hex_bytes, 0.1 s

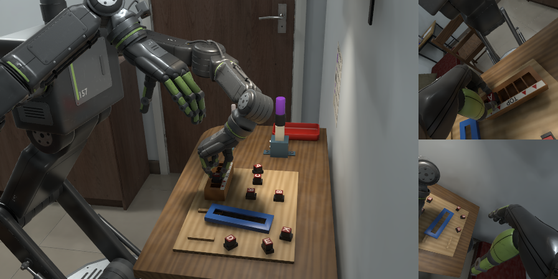R -87 300 737, 0 100 0, 93 0 -37, 96, tips 15 -12 123, 21 106 124, 4 106 125, -13 107 122, -28 104 102. L -12 562 934, 1 100 0, 98 -1 -22, 5, tips 15 -33 124, 16 -60 125, 7 -45 63, -10 -43 56, -22 -41 51. Base. Camera 625, -2 44 90, 100 5 0

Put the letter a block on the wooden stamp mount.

8008008008008008000008008008008008008008008008008008008008008008008087FB822800800800FFF800800800800800800800800800800800800800800800800800800
